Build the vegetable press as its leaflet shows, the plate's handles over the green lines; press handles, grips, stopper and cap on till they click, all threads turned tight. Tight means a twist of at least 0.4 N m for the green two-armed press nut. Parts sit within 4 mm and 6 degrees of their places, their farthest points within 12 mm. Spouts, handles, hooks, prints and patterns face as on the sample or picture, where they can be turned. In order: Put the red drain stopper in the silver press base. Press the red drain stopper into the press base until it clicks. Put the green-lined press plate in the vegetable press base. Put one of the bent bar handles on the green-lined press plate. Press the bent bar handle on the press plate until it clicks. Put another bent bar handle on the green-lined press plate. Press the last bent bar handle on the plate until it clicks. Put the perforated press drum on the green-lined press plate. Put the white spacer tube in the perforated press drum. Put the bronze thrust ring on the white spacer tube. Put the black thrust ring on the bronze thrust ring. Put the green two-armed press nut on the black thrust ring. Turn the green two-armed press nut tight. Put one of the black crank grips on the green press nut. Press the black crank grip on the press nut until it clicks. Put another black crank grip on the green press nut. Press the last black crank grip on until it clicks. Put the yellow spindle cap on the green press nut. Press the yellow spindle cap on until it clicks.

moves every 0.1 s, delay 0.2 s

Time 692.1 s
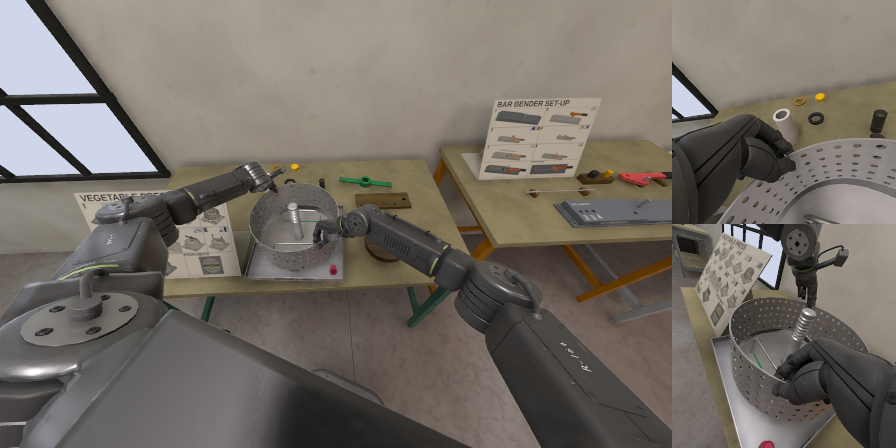C552 R487645343468592476441500581000t512534605i520544605m505543606r491536547l481535542e565588280 L442645401528594519559499419000t513465604i520457605m505456605r491464547l482464543e412579308 E521552

R501500498 L501500497
R501504498i498489494 L501504497
R501508498499500501500 L501507497500500501500
R500509499 L500508497499500501500
R500509498i497491496 L501508497
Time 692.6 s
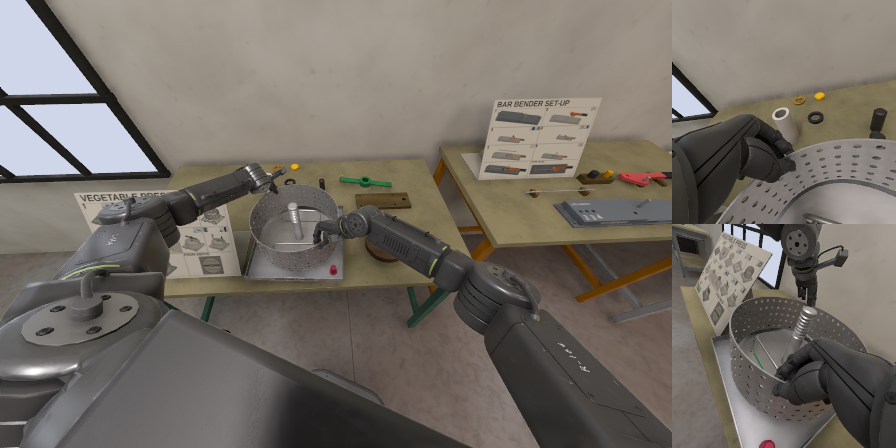C552 R487646343468592476441500581000t512534605i520544604m505543606r491536547l481535542e564589280 L442646401528594519559499419000t513465604i520457605m505456605r491464547l482464543e412580308 E521552

R501509498 L501509497
R501509498 L502509497
R501509498i498488494 L501509497t505469481m499518487
R501508498 L501509497
R500510497t504527486i499491496m499485490 L501511497t504476487i496511494m499514491
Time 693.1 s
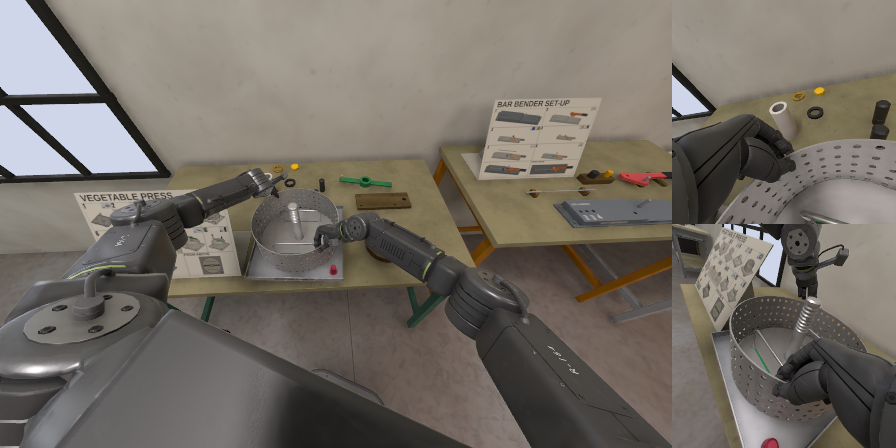C552 R487651343467591475441501581000t512534604i518544604m505543606r491536547l481535542e561591278 L442651402527594518559498419000t513465604i520456605m505456605r491464547l482464543e415582308 E521552

R500507498t501510497i500497499m500494497 Lt501491497i499504499m500505498
Rt500499500i500501500m500501500 L501502497t500501500i501500500m499500500
Rt500499500i500502500 Li502499500m500499500
Rt500499499i500502500m500502500 Lt500501499i501498499m499499499
Rt500499499i499503500m500502500 Lt500502499i500498499m500498499
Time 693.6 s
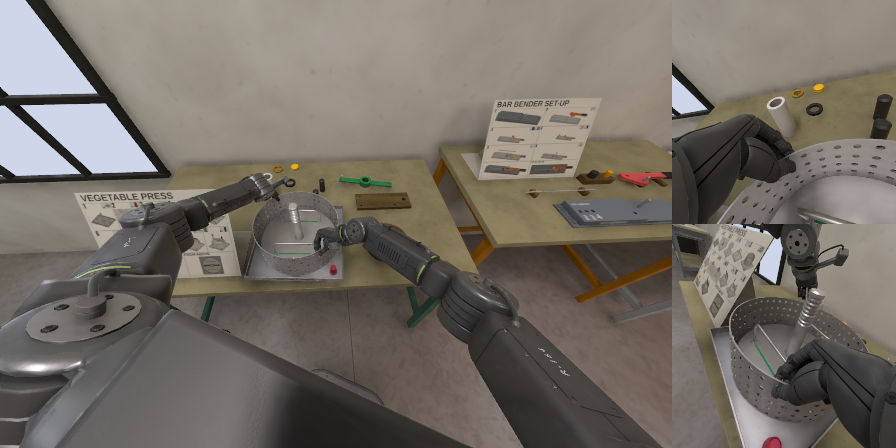C551 R487655343467591475441501581000t512532605i519545604m505544606r491536547l481535542e558593278 L442655402527594518559499419000t513467604i520455605m505454606r491464547l482464543e417584309 E521552

Rt501495499i500506500m500507499r500499501l500500501 L501499498t500506500i500495500m500495499r500501501l500501501
Rt501490500i500510501m500510500l501498502 Lt500509501i500491501m500491500r500500503l501502504
Rt501492500i501508501m500509500r500498505l500499503 Lt500508501r500502505l500501503
Rt500496500i501504501r500499503l501499505 Li499495500m500496500r500501503l501501504
Rr500499503l500499505 Lr500502503l500500503
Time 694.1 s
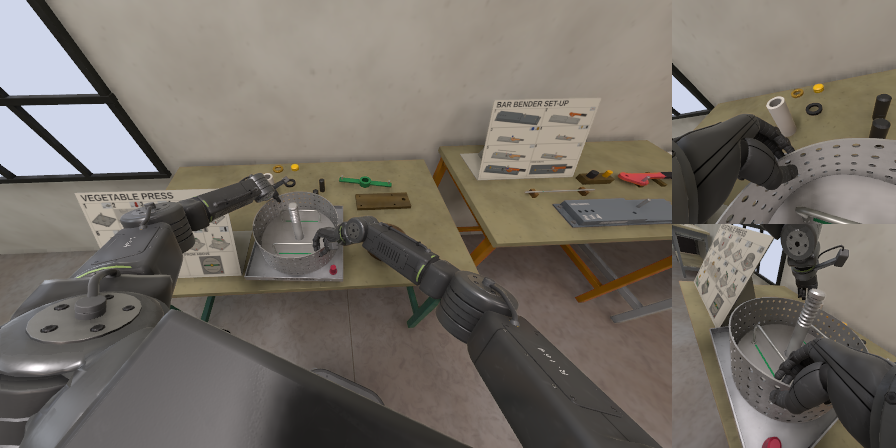C551 R486655344467591475441501581016t512525604i519553605m505553605r491535548l482534544e558593278 L442655402527594518559498419014t513473604i521447605m505447605r491464549l482466545e417584309 E521552

Rr500500504l500500503 Lm501500500r500501503
hold
Rr500500503l501500501 Ll500500501
Lr500500502
hold
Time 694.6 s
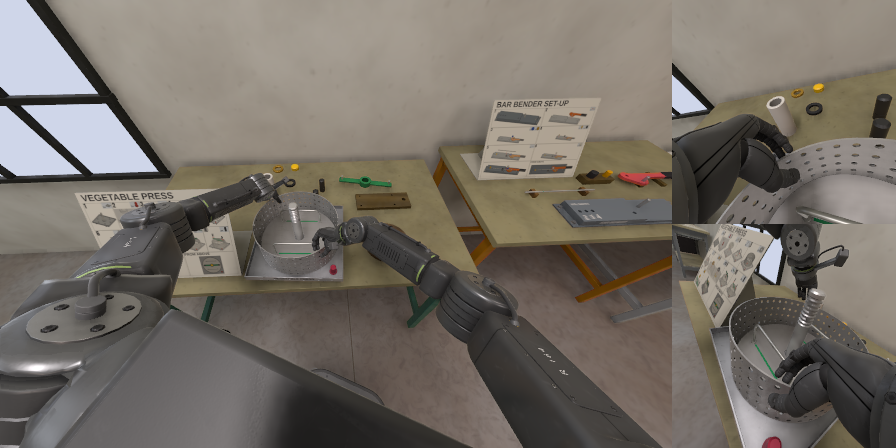C551 R487655344467591475441501581021t512523604i520555606m505556606r491534554l482533549e558593278 L442655402527594518559498419020t513477604i520444605m506444605r491467554l482466549e417584309 E521552

R501499498l500500501
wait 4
L500499499
hold
hold
L501498499
hold
hold
R501489498 L500489498
R501477498 L501478498t500503500i500497500m500497500
R501462498e519482509 L502466497501502499500t500509500i500491500m500491500
